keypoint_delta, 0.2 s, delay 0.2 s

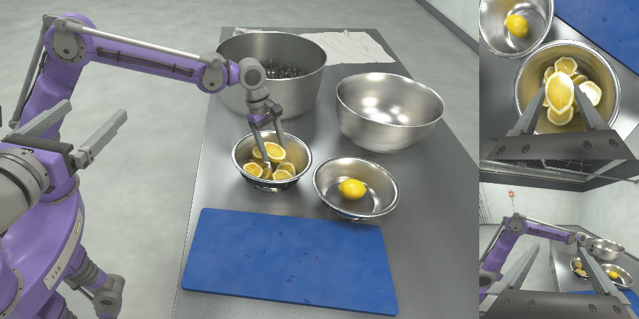R -217 284 428, 22 7 97, 97 3 -23, 80. L 102 633 759, 30 94 -16, -78 15 -60, 56. Camera 1639, 0 66 75, 100 -1 0

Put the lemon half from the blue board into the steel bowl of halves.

R500500500 L500529505505499505495501499
